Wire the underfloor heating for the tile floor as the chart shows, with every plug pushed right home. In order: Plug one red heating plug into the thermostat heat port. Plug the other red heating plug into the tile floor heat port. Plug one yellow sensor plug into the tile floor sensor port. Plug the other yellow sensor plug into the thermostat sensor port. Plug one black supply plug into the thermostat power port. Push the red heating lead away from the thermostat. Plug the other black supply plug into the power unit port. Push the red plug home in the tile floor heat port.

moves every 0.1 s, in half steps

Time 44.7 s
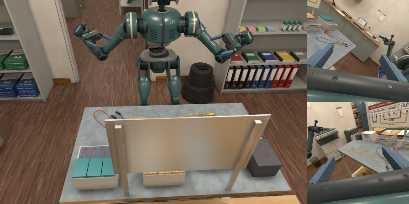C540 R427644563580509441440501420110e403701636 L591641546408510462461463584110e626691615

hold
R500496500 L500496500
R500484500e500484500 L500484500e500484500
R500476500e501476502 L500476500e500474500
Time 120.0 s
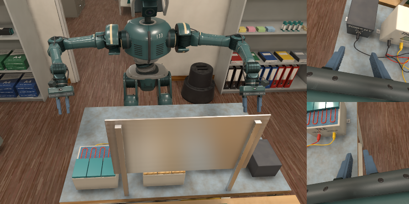C540 R393684451513577438402500479026e360646553 L627686459505581441400500493059e626642566

R615526468507508502500
R618526468507508502500
R618528468506508501500
R618528468506508501500e565532402
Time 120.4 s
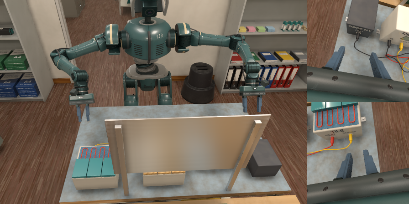C540 R420691443508581442401500485026e369656533 L627686459505581441400501493059e626642566

R616530467508508501500
R611532466507508502500
R592542465506508501500
R570548463504506499500
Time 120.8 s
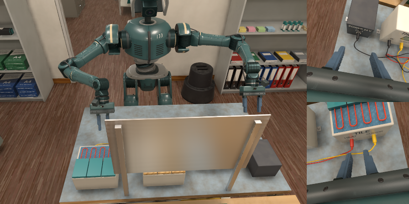C540 R443698435504584446400500492026e386662515 L627686459505581441400500493059e626642566

R542546469
R520536477
R506520488500500500500
R499508496
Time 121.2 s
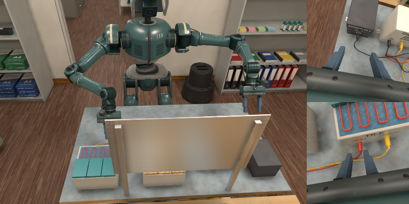C540 R449706430504585447400500493026e393665510 L627686458505581441400500493059e626642566

hold
hold
hold
R496518488500502500500
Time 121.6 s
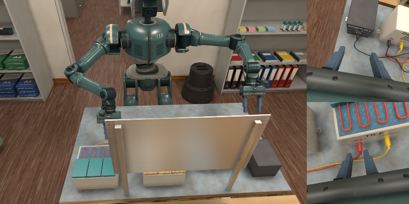C540 R449707430504585447400500493026e393665510 L627686459505581441400500493059e626642566

R493536478
R493546472
R496542472
R498534481
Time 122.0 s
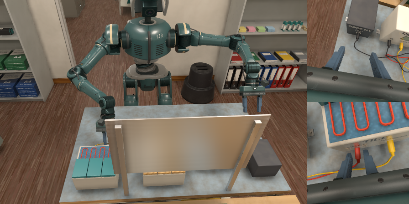C540 R448716424503585447400500494026e396668509 L627686459505581441400500493059e626642566

R498522491
R498510497
R500504500
hold
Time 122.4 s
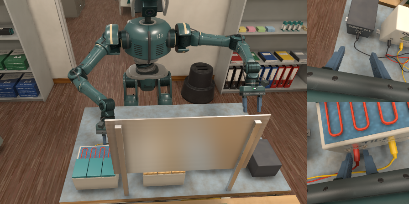C540 R447718423503585447400500494026e397670509 L627686459505581441400500493059e626642566

R500500500500502500474
hold
hold
hold
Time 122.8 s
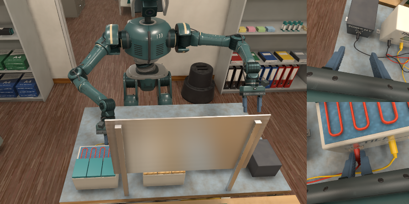C540 R447718423503585447400500495013e397670509 L627686459505581441400500493059e626642566

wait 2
R500500497
R501500494
R501500492
R501500489
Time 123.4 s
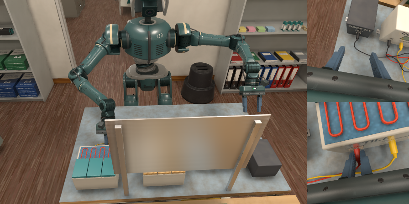C540 R447718423503585448400500495012e398670509 L627686459505581441400500493059e626642566

R500500484
R500500484
hold
R500500490
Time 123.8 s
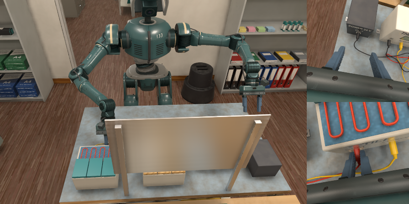C540 R447718423503586448400500495012e399670508 L627686459505581441400500493059e626642566

R499500493
hold
hold
R500502500500500500500
hold
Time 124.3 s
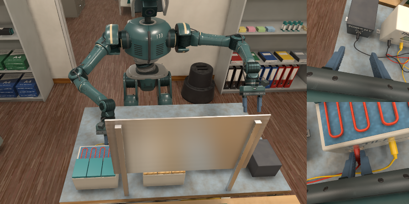C540 R447718423503585448400500495012e398670509 L627686459505581441400500493059e626642566

hold
hold
R500502500500500500514
hold
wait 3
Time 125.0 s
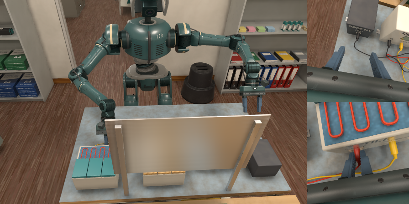C540 R447718423502585448400500495018e398670509 L627686459505581441400500493059e626642566

hold
R500496500
R500474510497498500500
R499446524
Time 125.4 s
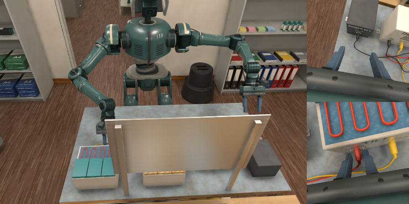C540 R447716424503585448400500495026e397669509 L627686458505581441400500493059e626642566

R497418548494500499500
R495400568494500499534
R494400576493500501500
R494406573493500501500
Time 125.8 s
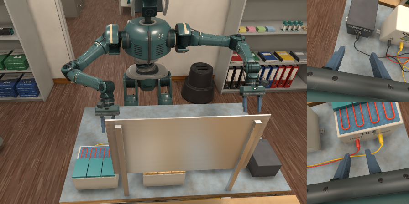C540 R447697437503582443400500494040e387663514 L627686459504581441400500493059e626642566

R496428559494502499500
R497448541496502498500
R499474521497500500500
R501492507
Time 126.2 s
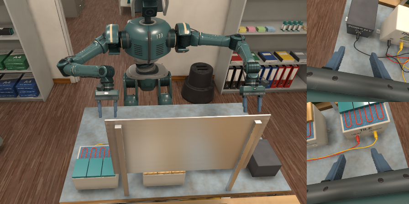C540 R446685446503580440400500495060e383659517 L627686459504581441400500493059e626642566

hold
R500500500
hold
hold
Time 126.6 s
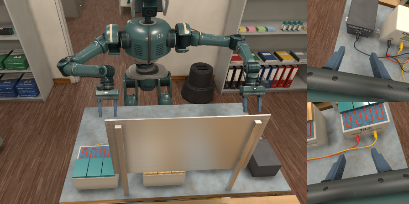C540 R446685446503580440400500495060e383659517 L627686459505581441400500493059e626642566

hold
hold
hold
hold
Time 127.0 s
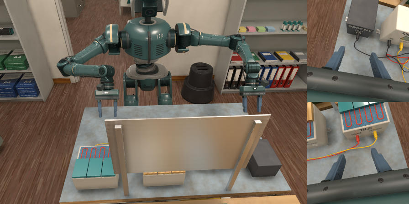C540 R446685446503580440400500495060e383659517 L627686459505581441400500493059e626642566

done
